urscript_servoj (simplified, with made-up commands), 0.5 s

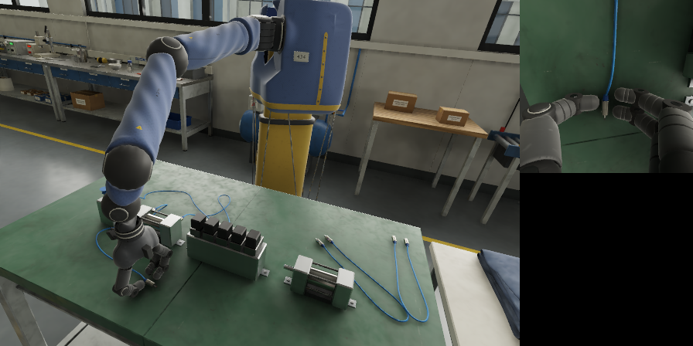R joints 82 40 -114 43 -70 21 -47, 883 -618 857, -10 8 -99, -79 61 13, 21, tips 0 -22 159, 15 21 160, -15 21 160. Torso joints 853. Base. Camera 1444 -451 1473, -87 17 -46, 15 99 8
servoj([1.4290, 0.7003, -1.9871, 0.7420, -1.2197, 0.3725, -0.8127])
rq_move(220)
set_thumb([0.000, -0.022, 0.159])
set_index([0.015, 0.021, 0.160])
set_middle([-0.015, 0.021, 0.160])
set_torso([0.853])
set_base([0.000, 0.000, 0.0000])

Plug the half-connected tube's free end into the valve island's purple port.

servoj([1.4193, 0.6970, -1.9872, 0.7360, -1.2085, 0.3687, -0.8140])
set_thumb([0.000, -0.023, 0.159])
